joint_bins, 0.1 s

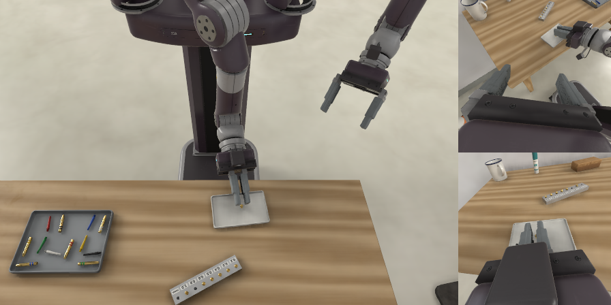R joints -49 71 45 66 39 -73 0, 466 71 38, 93 15 -33, 17 -98 3, 13. L joints 65 29 42 114 85 49 -19, 308 320 176, 63 -44 -65, -68 -72 -17, 94. Torso joints 812. Camera 819 28 720, -59 2 -81, 1 100 1

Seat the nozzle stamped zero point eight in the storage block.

133 119 128 136 118 140 125 45 128 128 128 128 128 128 128 255 128
